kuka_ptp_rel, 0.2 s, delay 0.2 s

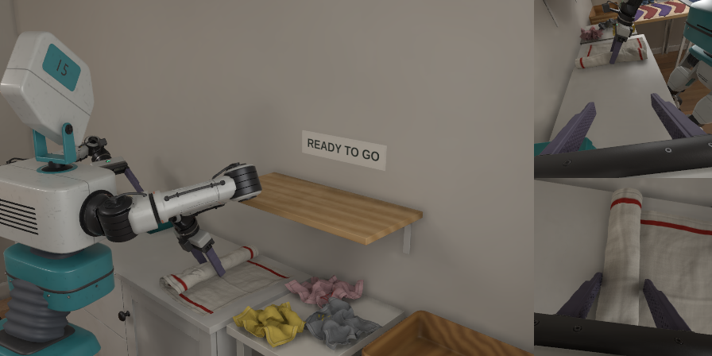R joints 107 42 -125 130 -125 71 110, 446 -201 63, 46 -12 -88, -24 -97 0, 75. L joints 74 52 -63 71 -49 93 -81, 496 205 220, -18 -80 -57, -97 22 -1, 100. Torso joints 301. Base. Camera -827 -1206 839, 81 51 -29, 53 -85 -1

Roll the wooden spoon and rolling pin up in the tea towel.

R: GRIP(69.0)
